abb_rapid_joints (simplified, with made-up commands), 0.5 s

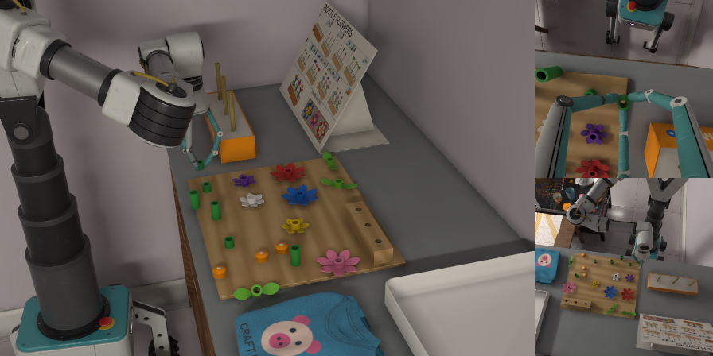R joints 68 34 -96 130 63 -88 26, 387 -31 848, 1 0 -100, 31 95 1, 16, tips 0 -15 198, 12 7 198, -12 7 198. Torso joints 409. Base. Camera 401 -1555 1709, 8 85 -52, 99 -13 -5
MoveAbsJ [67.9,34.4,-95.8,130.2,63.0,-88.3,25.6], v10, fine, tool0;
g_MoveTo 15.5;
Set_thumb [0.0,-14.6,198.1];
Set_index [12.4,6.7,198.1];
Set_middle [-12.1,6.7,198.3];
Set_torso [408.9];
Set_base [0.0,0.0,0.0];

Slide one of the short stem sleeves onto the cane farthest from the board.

MoveAbsJ [77.6,24.0,-86.4,127.8,79.0,-96.0,31.0], v300, fine, tool0;
g_MoveTo 0.9;
Set_thumb [0.0,-6.9,195.7];
Set_index [2.4,1.5,194.5];
Set_middle [-0.9,-0.1,194.4];
Set_base [0.0,-0.2,0.0];
